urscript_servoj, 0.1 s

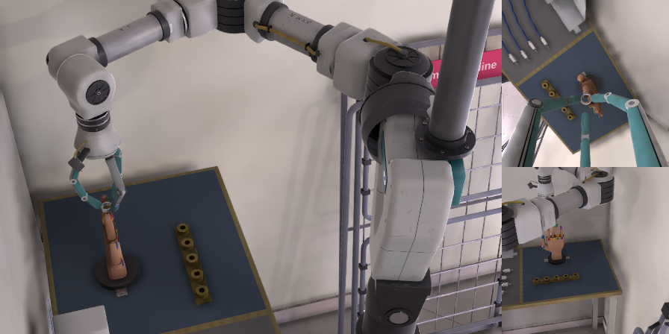R joints 91 43 -92 87 -89 89 -92, 558 -173 248, -1 0 -100, 72 -70 -1, 27, tips 0 -16 200, 16 9 201, -22 13 200. Torso joints 454. Base. Camera 202 904 1357, 5 -73 -68, -100 -7 0
servoj([1.5957, 0.7501, -1.6060, 1.5211, -1.5550, 1.5556, -1.6026])
rq_move(215)
set_thumb([0.000, -0.016, 0.200])
set_index([0.016, 0.009, 0.201])
set_middle([-0.022, 0.013, 0.200])
set_torso([0.454])
set_base([0.000, 0.000, 0.0000])

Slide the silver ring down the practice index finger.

servoj([1.5938, 0.7516, -1.6062, 1.5234, -1.5574, 1.5520, -1.6002])
rq_move(238)
set_thumb([0.000, -0.010, 0.198])
set_index([0.011, 0.002, 0.198])
set_middle([-0.022, 0.013, 0.199])
set_base([0.000, 0.000, 0.0001])
